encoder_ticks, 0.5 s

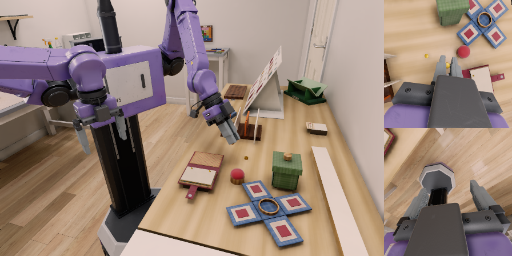R joints 152 58 47 130 -29 -99 88, 368 -210 977, 0 0 -100, 0 -100 0, 94. L joints 156 -5 21 117 -66 -25 102, 541 131 911, 57 10 -82, 17 -99 0, 13. Torso joints 658. Base. Camera 961 -382 1303, -68 56 -47, 66 75 -5
3774,2704,2581,3526,1713,923,3054,94,3823,1987,2284,3381,1292,1767,3207,13,658,0,0,2048

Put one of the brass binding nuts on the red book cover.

3773,2704,2581,3526,1713,924,3053,94,3771,1936,2479,3366,1234,1640,3394,9,658,0,0,2048
